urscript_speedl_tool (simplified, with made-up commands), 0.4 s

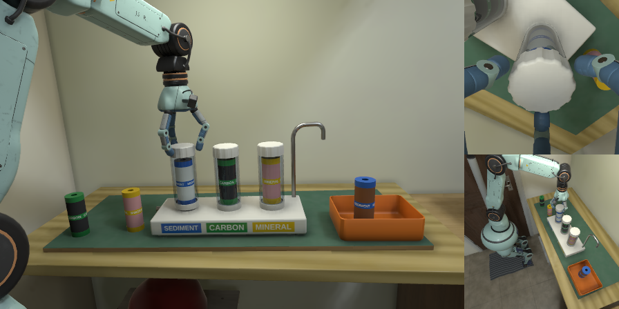R -135 163 794, 0 100 0, -100 0 -2, 69, tips 0 -42 146, 37 22 146, -37 22 146. Base. Camera 385, -1 23 97, 100 6 0

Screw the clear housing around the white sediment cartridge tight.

speedl(in_tool([0.001, 0.000, 0.001, 0.00, 0.00, -1.91]), a=5)
rq_move(132)
set_thumb([0.000, 0.000, 0.000])
set_index([0.000, 0.000, 0.000])
set_middle([0.000, 0.000, 0.000])
set_base([0.000, 0.000, 0.000])
